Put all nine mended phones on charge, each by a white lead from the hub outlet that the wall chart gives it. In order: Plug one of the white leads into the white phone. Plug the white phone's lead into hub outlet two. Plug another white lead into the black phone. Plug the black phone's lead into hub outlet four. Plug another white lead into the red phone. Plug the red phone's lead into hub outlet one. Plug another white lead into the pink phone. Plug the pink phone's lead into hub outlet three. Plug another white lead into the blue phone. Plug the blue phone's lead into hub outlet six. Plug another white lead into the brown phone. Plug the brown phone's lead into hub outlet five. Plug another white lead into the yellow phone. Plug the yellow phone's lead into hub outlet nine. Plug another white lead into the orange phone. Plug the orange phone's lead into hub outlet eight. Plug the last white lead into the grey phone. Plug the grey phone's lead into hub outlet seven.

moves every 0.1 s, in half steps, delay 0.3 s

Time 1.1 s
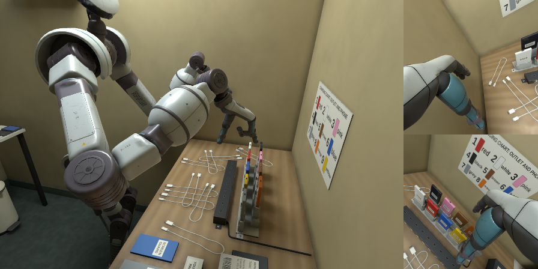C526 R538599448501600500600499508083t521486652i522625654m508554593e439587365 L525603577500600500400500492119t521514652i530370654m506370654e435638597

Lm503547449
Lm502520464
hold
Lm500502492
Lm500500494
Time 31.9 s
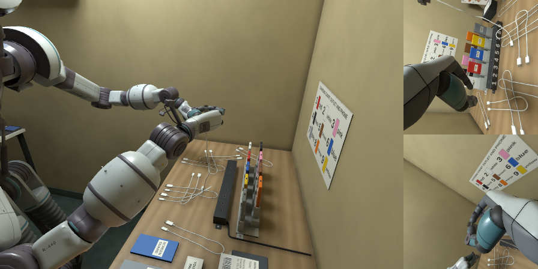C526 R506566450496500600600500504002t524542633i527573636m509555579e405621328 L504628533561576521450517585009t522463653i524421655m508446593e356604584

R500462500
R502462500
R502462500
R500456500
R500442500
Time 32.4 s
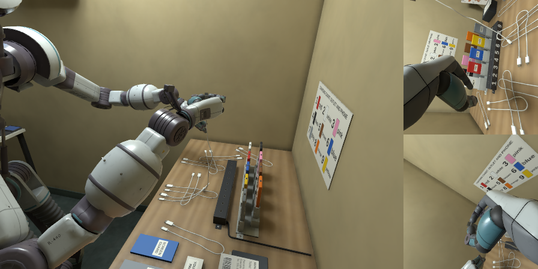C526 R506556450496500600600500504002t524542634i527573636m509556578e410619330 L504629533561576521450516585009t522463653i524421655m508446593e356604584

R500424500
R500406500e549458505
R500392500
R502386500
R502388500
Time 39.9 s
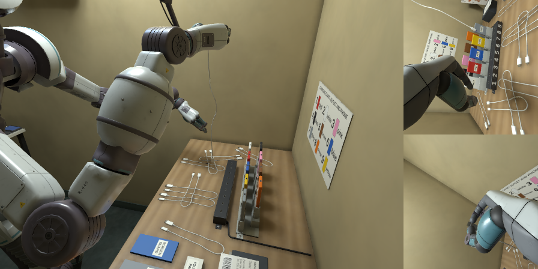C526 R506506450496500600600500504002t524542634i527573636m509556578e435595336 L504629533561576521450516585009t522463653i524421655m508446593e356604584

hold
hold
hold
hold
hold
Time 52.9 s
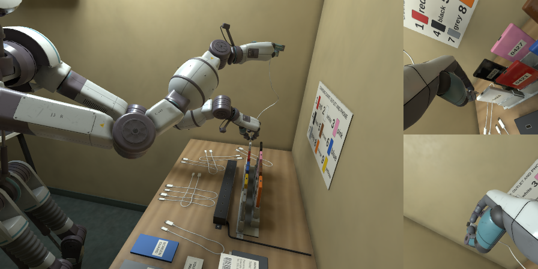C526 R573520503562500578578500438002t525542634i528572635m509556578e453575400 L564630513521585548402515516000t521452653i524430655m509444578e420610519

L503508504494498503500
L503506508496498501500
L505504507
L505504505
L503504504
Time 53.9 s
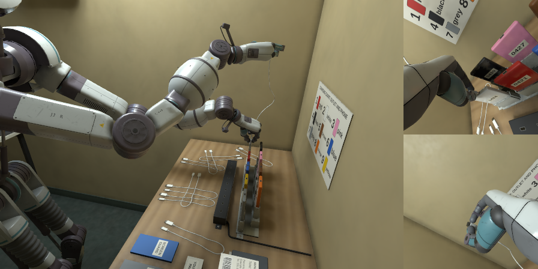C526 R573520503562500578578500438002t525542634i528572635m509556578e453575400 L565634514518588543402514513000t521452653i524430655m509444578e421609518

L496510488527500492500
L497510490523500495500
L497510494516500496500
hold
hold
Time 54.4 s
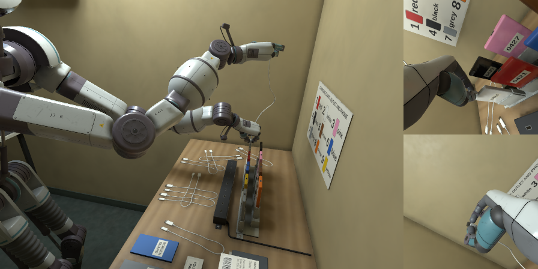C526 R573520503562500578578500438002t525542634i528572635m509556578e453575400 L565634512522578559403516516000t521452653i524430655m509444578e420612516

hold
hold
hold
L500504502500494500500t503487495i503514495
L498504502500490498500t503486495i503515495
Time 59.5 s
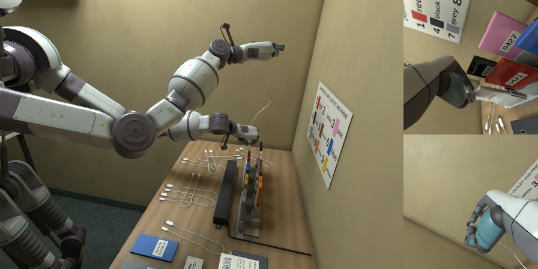C526 R573520503562500578578500438002t525542634i527573635m509556578e453575400 L563637512524574562404525506000t519455652i524426655m509444580e417616513

hold
Lm500500503
L500498500500502502500m500500503
L502492500501504504500
L504486501499506506500m500500502
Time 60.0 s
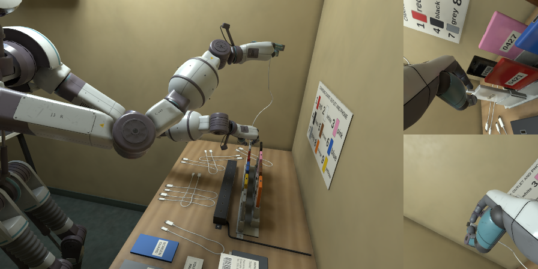C526 R573520503562500578578500438002t525542634i527573635m509556578e453575400 L563637512524574562404525506007t521461653i523422655m509445588e417616513

L504484501499508508500m500500502
L504482501499508508500
L504484499499508508500m500500502
L504486499499508506500
L502490502499506504500
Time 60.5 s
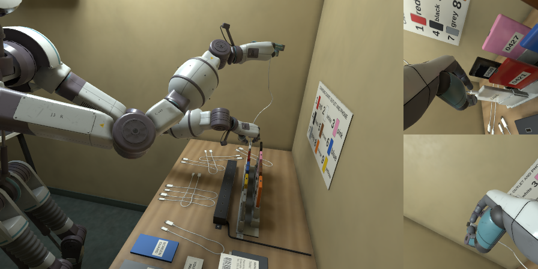C526 R573520503562500578578500438002t525542634i527573635m509556578e453575400 L564633512523576561403520512007t521461653i523422655m509445592e419613515

hold
L500498500
hold
hold
L499498496t500502500i500499500
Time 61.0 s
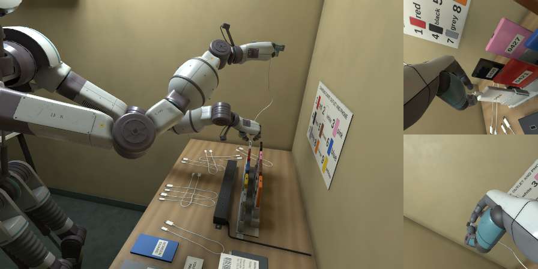C526 R573521503562500578578500438002t525542634i527573635m509556578e453575400 L565631512523577560403517516007t521461653i523422655m509445593e420612516

L497496490t500505500i499495500
L492492485t500508500i499492500
L485486480496500499500t500508500i499493500
L465482485489500496500
L441480494483500492500i500498500
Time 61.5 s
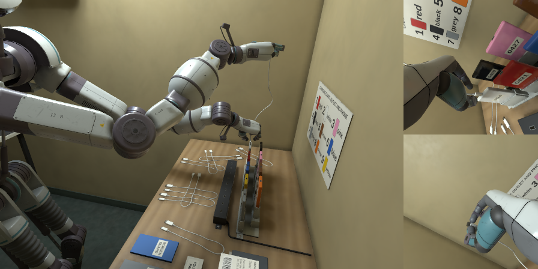C526 R573520503562500578578500438002t525542634i527573635m509556578e453575400 L564630510523577559403517516014t521466653i523418655m509445593e419612516

L415480512474502488500
R498500502 L397478525467502485500e402564561
R498500502 L388480533463502483500e390562563
R498504502 L389482532461502481500e386558553
R500506500 L405484528457502482500e394550538
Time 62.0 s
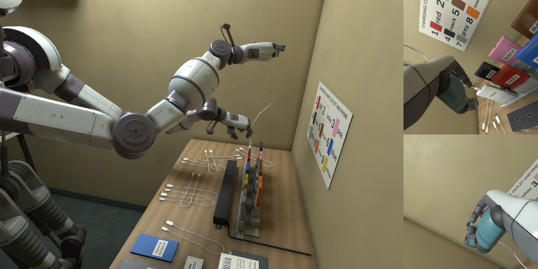C526 R573521503562500578578500438002t525542634i527573635m509556578e453575400 L546624509532584543405529513021t521471653i523413655m509445593e403624525

R502508498 L424484521453502483500e405542526
R500508498 L444484518447502483500
R498514498 L456488517445502484500
R494516501502502500500 L462490516443502482500
R488520500502504500500 L466490513443502482500
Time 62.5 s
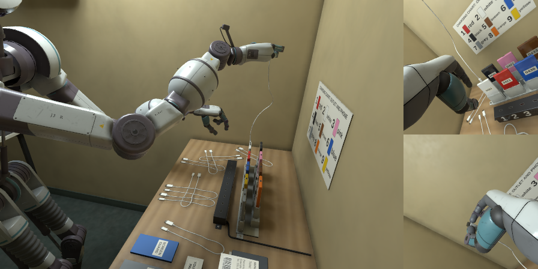C526 R573522503562500578578500438002t525542634i527573635m509556578e453576400 L523619514548587505412548498021t521471653i523413655m509445593e376637534

R482526501500506500500 L468492513443504484500
R480526499500508500500e492522499 L467492511443504486500
R478530501500508500500 L467492511442504488500
R478532501500508500500 L469494511442506488500
R478532501500508500500 L471496510442506488500
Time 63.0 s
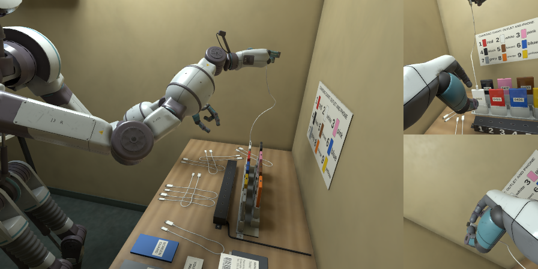C526 R569528502566500576576500434002t525542634i527573635m509556578e451582400 L514615515560570461420554473021t521471653i523413655m509445593e359644533

R478530501500508500500 L473496510440506489500
R478532499500508500500 L480496505440508491500
R478532499500508500500e488524500 L488496502442508490500e480508487
R478532499500508500500 L498498500442508490500e493512469
R475534498500508500500 L503498495442510492500
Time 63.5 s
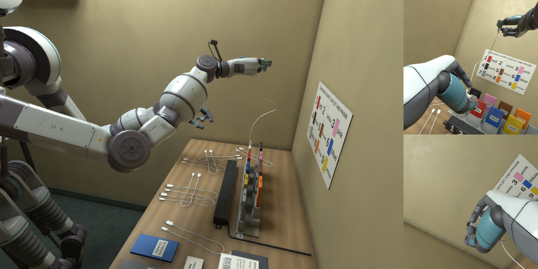C526 R563537502571500570570500429002t525542634i527573635m509556578e446590402 L506611516562532428423540451021t521471653i523413655m509445593e347646533

R470538500500508500500 L507496493442510492500
R464544501500508500500 L507496493442510490500e523520422
R455548498500510500500 L507496491442512490500e520514443
R451550497500512500500 L509494491442512492500e517506463
R450554501500512500500 L509496491442514492500e521506452
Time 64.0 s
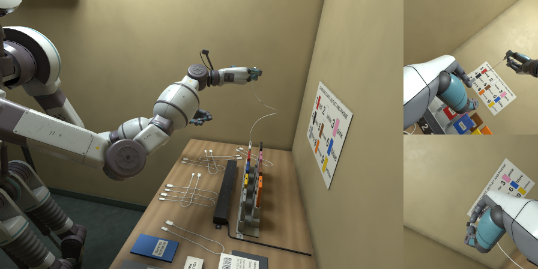C526 R555547502576500565565500424002t525542634i527573635m509556578e442599402 L507608514556484418420517442021t521471653i523413655m509445593e349650519

R450554501500512500500e472538500 L509492491444514490500e530508427
R449556499500512500500e479530493 L510494484446514490500
R449554497500510500500e479530493 L511492480446514492500
R451556497500510500500e472534500 L514486474450514491500
R449558499500512500500e466538505 L515484467458512492500e529496433
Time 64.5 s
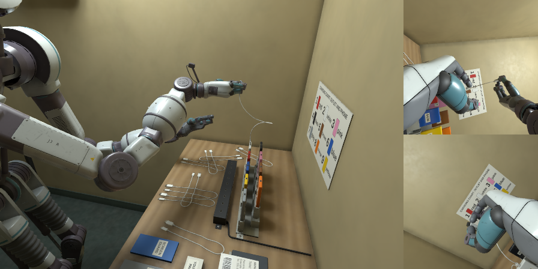C526 R542561501583500556556500417002t525542634i527573635m509556578e434609401 L508604512542439433413495450021t521471653i523413655m509445593e356652503

R450556501500512500500e474528502 L517480463467508493500e522496458
R452556501500512500500e481522497 L519482463475506496500e517496475
R462550500500508500500e482520499 L514486470483504496500e512496486
R474546500500506500500e480520501 L509492480490502499500
R486536498 L505496491496502501500
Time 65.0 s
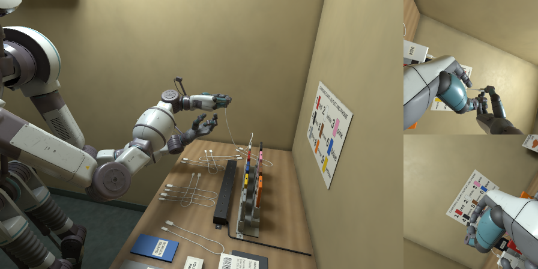C526 R528576499588500547547500412002t525542634i527573635m509556578e427618401 L512599505531416456408486463021t521471653i523413655m509445593e363652488

R494528501500502500500
R498518500
R500510502
R500504500
hold
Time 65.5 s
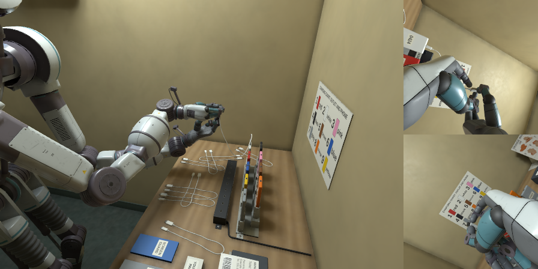C526 R524585499589499545545500411002t525542634i527573635m509556578e423622401 L514598502530414459408484465021t521471653i523413655m509445593e364651487

hold
hold
hold
L508502503498498502500t500495500i500504500e505498505
L519502503497498505500t500494500i500506500e510498511
L530498498497498507500t500494500e518496512
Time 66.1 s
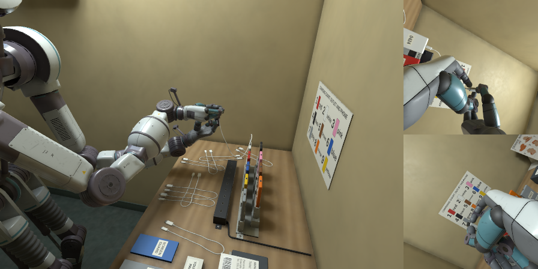C526 R524586499589500545545500411002t525542634i527573635m509556578e423622401 L513598502530414459408484465021t521471653i523413655m509445593e364651487

L537494493497496507500t500495500i501506500e523494503
L531482487t500500499i500502500
L520478485498498502500t500496499i501505499m500501497e512494502
L508482489t500499500i500501500m500501500e505498507
L503486493t499501501i500502500e501500504
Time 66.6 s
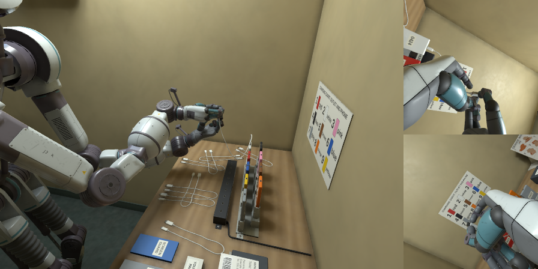C526 R524586499589500545545500411002t525542634i527573635m509556578e423622401 L521597502534414462409480463010t522464653i523421655m509445593e369650489

L500496498500500502500t499500500i501504499m500500498e498500500
L500496498t499502501i500499500m500499500e498500500
Li500498500
Lt499504501
hold
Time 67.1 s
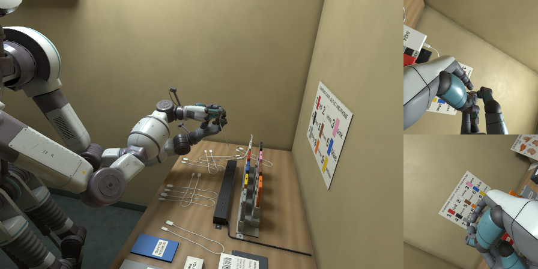C526 R524586499589500545545500411002t525542634i527573635m509556578e423622401 L522594500535414463410479463003t522459652i524425654m509446591e369649490

Lt499504501
Lt499505501
hold
Lt499505501
hold
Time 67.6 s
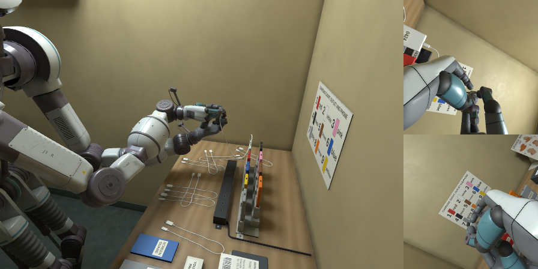C526 R524586499589500545545500411002t525542634i527573635m509557578e423622401 L523594500536414463410479463006t522460653i524422655m509445593e369649490

Lt499505501
hold
Lt499505500
hold
Lt498506501
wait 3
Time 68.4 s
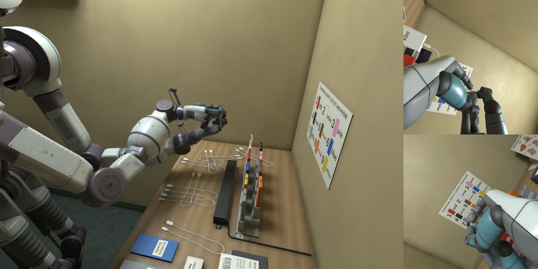C526 R524586499589500545545500411002t525542634i527573635m509557577e423622401 L523594500536414463410479463007t521462653i524422655m509445593e370649490

hold
Lt498506501
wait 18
Lt499505500
hold
hold
Lt498506501
hold
hold
hold
hold
hold
hold
hold
hold
hold
hold
Lt498506502
hold
hold
Lt498505501
hold
hold
hold
hold
Lt499505500
hold
hold
hold
hold
hold
hold
hold
hold
hold
hold
hold
hold
hold
hold
Lt498506501
hold
hold
hold
hold
hold
hold
hold
L497500496498500500500t498504500
L497502494t500497500i500503500
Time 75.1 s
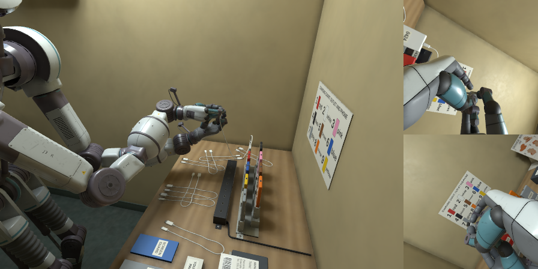C526 R524586499589500545545500411002t525542634i527573635m509557577e423622400 L523594500536414463410479463007t521462653i524422655m509445593e370649490

Lt500496500e497502494
L497500496i500504500
Lt499497500i500504500
Lt499497500i500504500
Li500504500
Lt500497500i500500501
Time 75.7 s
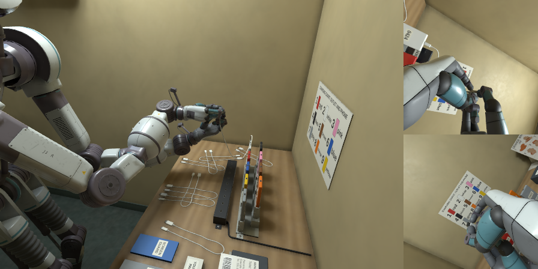C526 R524586499589500545545500411002t525542634i527573635m509556578e423622401 L522594499536414463410478463000t522456653i524426655m509445593e369650489

Lt500501500i500501500
Lt500496499i501506498m500501499
Lt501491498i502511497m500501496
Lt501489497i502512496
Lm500500496
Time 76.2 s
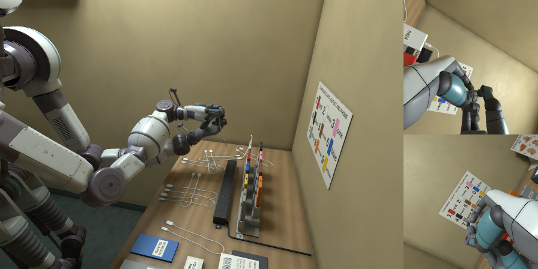C526 R524586499589500545545500411002t525542634i527573636m509556578e423622401 L522594499536414463410478463000t521455653i524428655m509445593e369650489

Lm500500496
Lm500500496
Lm500500496
hold
Lm500500496
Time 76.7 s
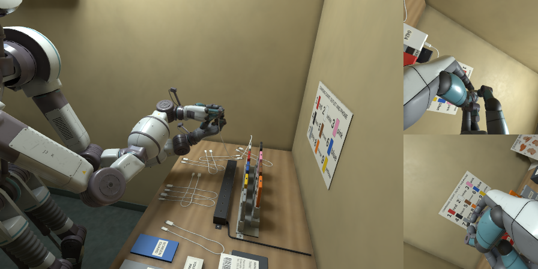C526 R524586499589500545545500411002t525542634i527573635m509556578e423622401 L522594499536414463410478463000t522453653i524430655m509446586e369650489

Rt502508497 Lt501490497
Rt501503499i500497499 Lt501487495i502514495m500499497
Rt499500500i500501500 Lm500499498
Rt500499500 Lm500499498
Ri500501500 Lt501487496
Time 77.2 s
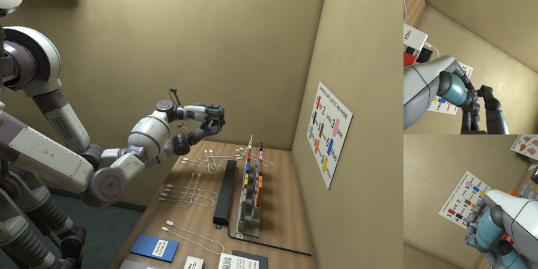C526 R524586499589500545545500411002t525542634i527573635m509556578e423622401 L522594499536414463410478463000t522453653i524430655m509446581e369650489

Rt500498500i500501500
Rt500497500i500502500
Rt500494500i500505500
Rt500496500
Rt500499500i499503500m500499506
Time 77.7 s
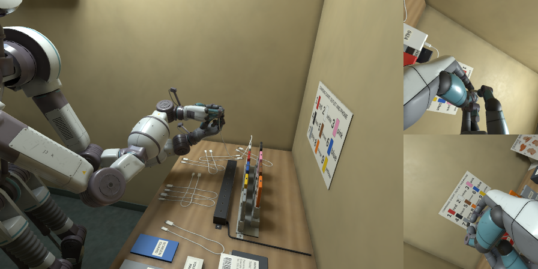C526 R524586499589500545545500411004t525541634i527574635m509556578e423622401 L522594499536414463410478463000t521453653i524430655m509445579e369650489

Rt499501500m500499507
R498500498m500500507
R495498497m500501505
R489496494m500500504
R482492488m500499506
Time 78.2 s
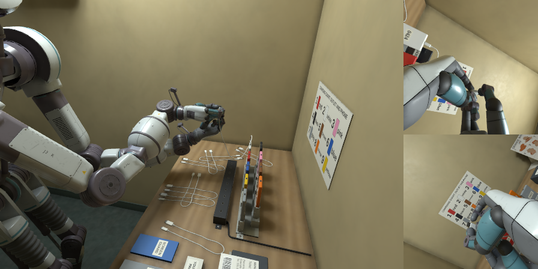C526 R524586499589500545545500411009t525537634i526579636m509555584e423622401 L522594499536414463410478463000t521452653i524430655m509445579e369650489

R470490472e494510471 L500504500504500499500
R459488453e491514453 L500508502510500501500
R452488434496498501500e486520429 L501516504522500501500e498500539
R448488419492494499500m500500501e480522406 L499526506537502503500e494498568
R448494408484486498500e482514375 L501534510547504505500
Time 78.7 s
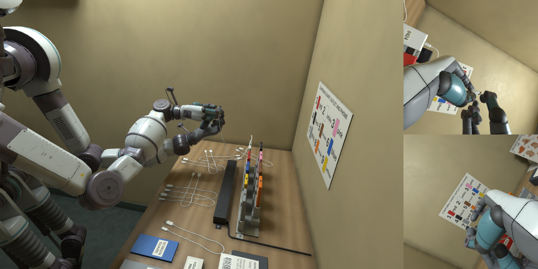C526 R519584494589500545545500411009t524537634i526579636m509555592e421624394 L522595499536415461410479463000t521452653i524430655m509445579e369650491

R454498408473478496500e486498346 L502536514555504504500
R463506410463468495500e470494333 L505538518559504506500
R469512414453460495500e445496332 L507538517559504506500
R470516416447458494500e434490336 L507538519561506505500
R470520417447458494500e433474342 L509536517561506505500
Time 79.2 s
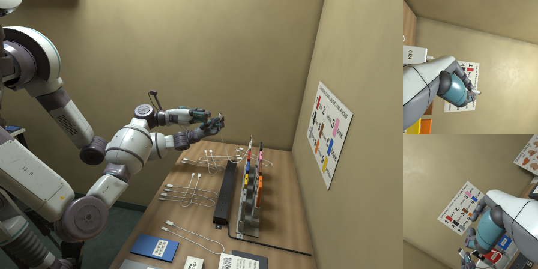C526 R505583472583507555556485418009t524537634i526579636m509555593e416627359 L523603500537438431409492459000t521452653i524430655m509445579e367647516

R472524419445458494500e439454347 L509534517561504505500
R472532421443460494500e449436356 L508536515561504505500
R471540423441462496500e458422367 L508538515562504507500
R471542427439462499500e468408379 L510532515560504507500
R474552431440462503500e488384387 L508532513559504506500
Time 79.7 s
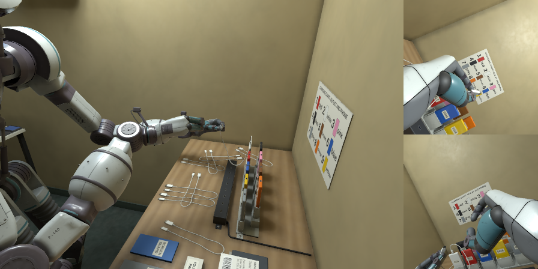C526 R496590451560537571577450461009t524537634i526579636m509555593e400618318 L525616503535487407407510463000t521452653i524430655m509445579e369633547

R474562433440464505500e509360398 L507532509561504505500
R477574437439466509500e520358418 L509528507562504507500
R481582440440468515500e526372446 L509520507561504505500e539390571
R484582448446472518500e530398471 L507516505561506505500e537406549
R486580460454476519500 L506516501560506507500
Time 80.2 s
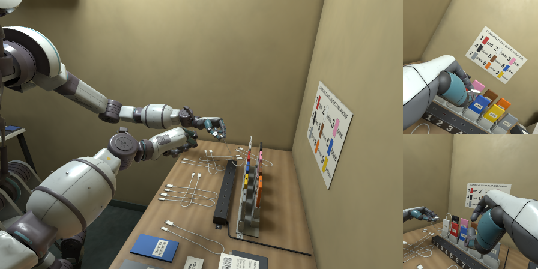C526 R487606432539574555580444519009t524537634i526579636m509555593e398588291 L527628506531540414405522476000t521452653i524430655m509445579e376609572

R492562473466480517500 L508512501559504506500
R496540484478488513500 L510512499561504505500
R499520492489494510500 L510514497561504505500
L507514495561504505500
L507518495561504505500
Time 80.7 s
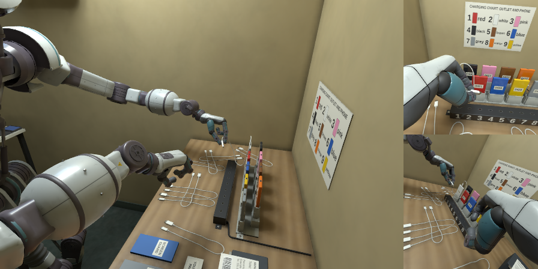C526 R483627421519595525578470555009t524537634i526579636m509555593e405572288 L528634508524581447403525494000t521452653i524430655m509445579e385593579

L509518493561504505500
L512526488561504505500
L515536480561504505500
L522548469557504506500e566504438
L528556459553504504500
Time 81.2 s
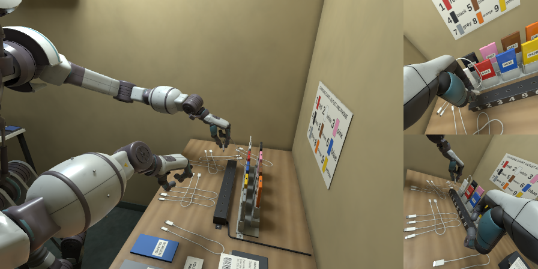C526 R482629420515596523578474557009t524537634i526579636m509555593e405572288 L531640510519598499402519511000t521452653i524430655m509445579e398591571

L529554461543504504500
L523548466531504504500
L517534477518502501500
L510522486
L505510495
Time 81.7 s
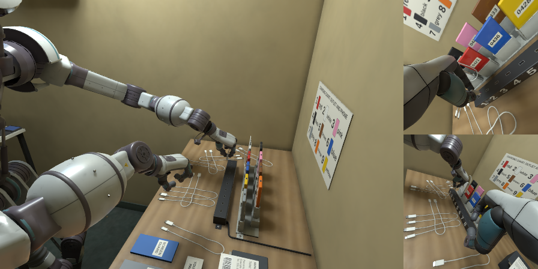C526 R483629420515596523578474557009t524537634i526579636m509555593e405572288 L537653504516589542402507520000t521452653i524430655m509445579e413594554

L502504498
hold
hold
L503504504488496502500
L503508510476490503500
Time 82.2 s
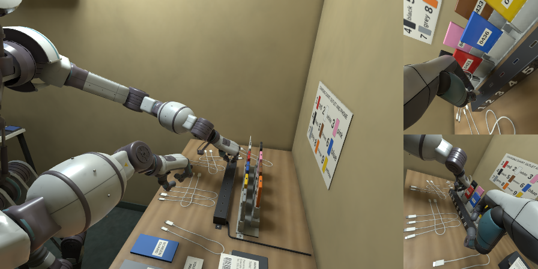C526 R483629420515596523578474557009t524537634i526579636m509555593e405572288 L539657501516587547402506521000t521452653i524430655m509445579e415595550

L504510516472488502500
L504510514472488502500e490504512
L506508511480492503500
L508504511488498502500
L505506507494500501500
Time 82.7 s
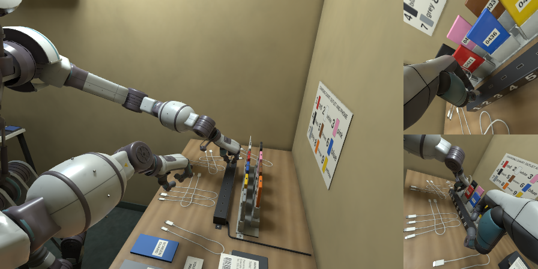C526 R483629420515596523578474557009t524537634i526579636m509555593e405572288 L540659503510595531401507512000t521452653i524430655m509445579e413596552

L503506506
L503504504
L503504504502500500500
L499504496512500496500
L497506490521500495500
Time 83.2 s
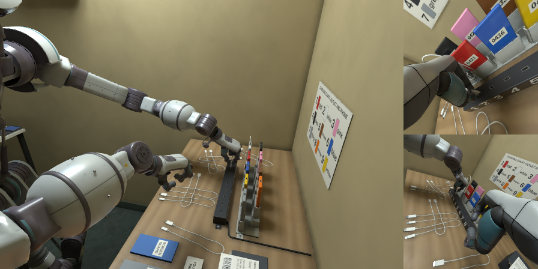C526 R483629420515596523578474557009t524537634i526579636m509555593e405572288 L541661505509596525401507510000t521452653i524430655m509445579e412596552

L494508487525500492500
L494508485525500490500
L496508488517500493500
hold
hold
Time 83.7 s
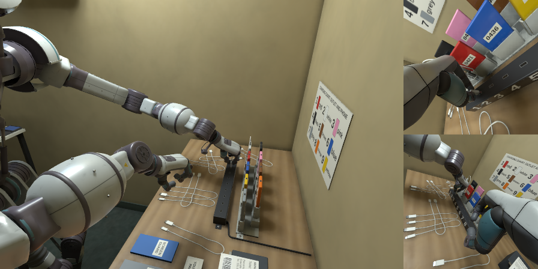C526 R482629420515596523578474557009t524537634i526579636m509555593e405572288 L541661503515590541401511512000t520452653i524430655m509445579e413598549

hold
L496510501500500498500t504486495i503516494
L496510501497498496500
L496512499497498496500
L495514497500498498500
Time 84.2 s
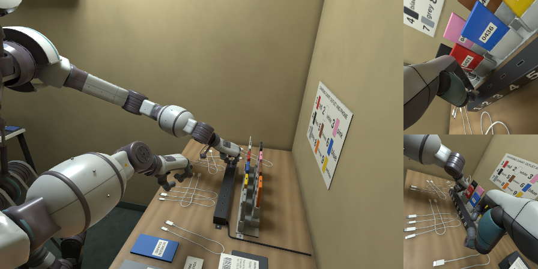C526 R482629420515596523578474557009t524537634i526579636m509555593e405572288 L541661503516588544401512512000t520452652i524430655m509445579e413599549

hold
L498512500500500500500
R502500500
hold
hold
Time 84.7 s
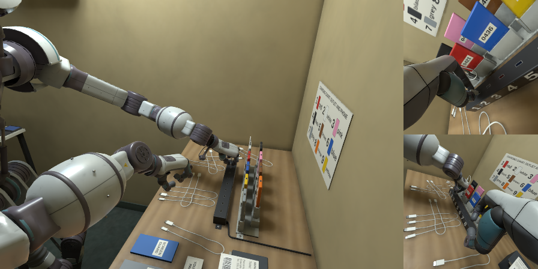C526 R482629420515596523578474557009t524537634i526579636m509555593e405572288 L540662502518588544402515510000t520451652i525429655m509445579e412600549

L498512500497500496500t503482494i503521492
L498516500497500490500t504481493i504523491
L496518503497500490500
L496520503499498494500t505481493
L498522500
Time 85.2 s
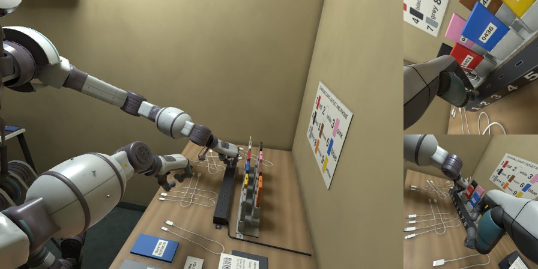C526 R482629420515596523578474557009t524537634i526579636m509555593e405572288 L540662503522588543402519510000t519451652i524429655m509445579e411601550

L498524498
L498524502e500500502
L501524506
L501522506
L498522502
